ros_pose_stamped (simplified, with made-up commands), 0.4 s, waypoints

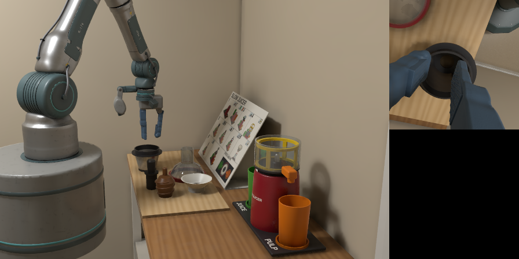R 416 195 153, -2 -1 -100, -95 31 1, 30. Camera -261 -1336 610, 48 84 -25, 87 -50 0
pose: {position: {x: 0.4163, y: 0.1952, z: 0.1525}, orientation: {x: 0.586, y: -0.810, z: -0.001, w: 0.009}}
gripper: {position: 0.0298}

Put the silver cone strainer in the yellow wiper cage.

pose: {position: {x: 0.4088, y: 0.2394, z: 0.1231}, orientation: {x: 0.586, y: -0.810, z: -0.006, w: 0.006}}
